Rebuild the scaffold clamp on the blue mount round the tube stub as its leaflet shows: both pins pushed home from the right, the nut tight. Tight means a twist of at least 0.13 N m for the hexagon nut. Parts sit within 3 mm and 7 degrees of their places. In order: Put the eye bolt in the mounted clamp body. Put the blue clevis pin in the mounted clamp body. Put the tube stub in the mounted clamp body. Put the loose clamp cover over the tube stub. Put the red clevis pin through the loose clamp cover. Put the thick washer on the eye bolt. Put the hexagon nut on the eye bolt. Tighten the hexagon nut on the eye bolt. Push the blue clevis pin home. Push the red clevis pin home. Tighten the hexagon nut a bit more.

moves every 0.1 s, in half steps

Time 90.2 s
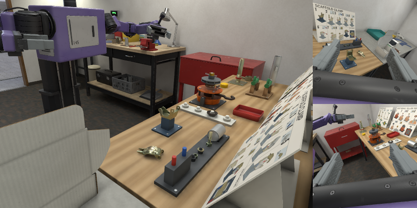C523 R410524434582507557557506418094e299510453 L505521531515507401404479484094e450524655

hold
B504500498
B514500493
B529500486
B542499479
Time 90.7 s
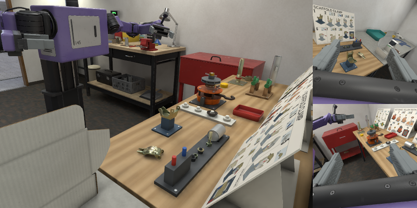C523 R413524430583507555555505416094e302510452 L510520526513507401403480486094e457524651

L512506491 B553499474
B559498471
B563498471
R496500499 B562498471
B557499474
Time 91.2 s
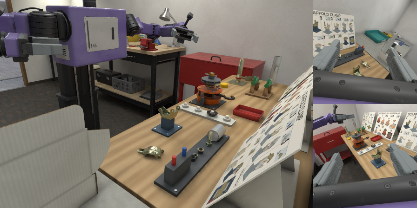C523 R429524410589507546546506411094e320510445 L536521495502507400402479497094e495524627

B549499477
B538499482
R497498505 B525500488
B511500495
hold
